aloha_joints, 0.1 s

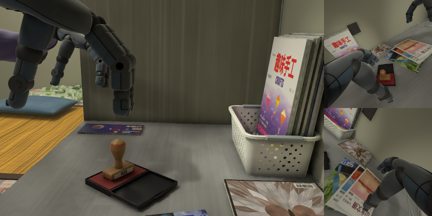R joints 110 22 -75 104 63 -99 76, 569 -59 233, 0 0 -100, 100 0 0, 83, tips 17 -11 104, 26 92 107, 7 92 107. L joints 64 72 -30 136 80 -72 55, 468 240 199, -2 -37 -93, -99 17 -5, 83, tips 17 11 104, 26 -92 107, 7 -92 107. Torso joints 189. Camera 675 -321 295, -7 96 -26, 100 8 1
[1.123, 1.261, -0.528, 2.369, 1.388, -1.253, 0.968, 1.00, 0.017, 0.011, 0.104, 0.026, -0.092, 0.107, 0.007, -0.092, 0.107, 1.928, 0.391, -1.305, 1.817, 1.101, -1.725, 1.322, 1.00, 0.017, -0.011, 0.104, 0.026, 0.092, 0.107, 0.007, 0.092, 0.107, 0.189]

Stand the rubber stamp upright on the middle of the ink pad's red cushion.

done
